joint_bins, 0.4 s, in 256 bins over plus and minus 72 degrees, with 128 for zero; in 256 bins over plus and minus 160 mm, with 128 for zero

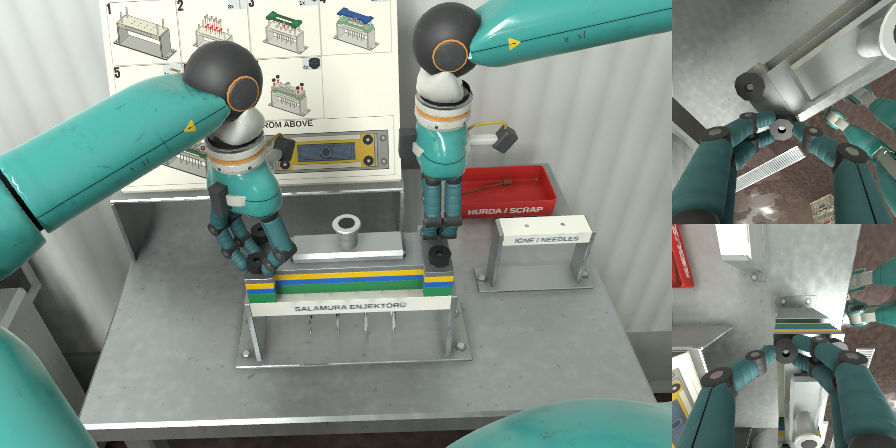R joints 144 63 -106 106 -61 76 81, 471 -127 187, 0 1 -100, -95 31 0, 15, tips 0 -16 145, 12 17 146, -12 15 146. L joints 117 55 -69 99 -78 98 -76, 493 93 187, 0 0 -100, -85 -53 0, 16, tips 0 17 145, 12 -17 146, -12 -16 146. Torso joints 402. Base. Camera -24 165 692, 71 -24 -66, -36 -93 -5

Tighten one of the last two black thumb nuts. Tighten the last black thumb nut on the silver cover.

137 125 114 128 134 120 214 1 128 128 128 128 128 128 128 128 128 124 127 134 127 125 132 37 2 128 128 128 128 128 128 128 128 128 129 128 128 128
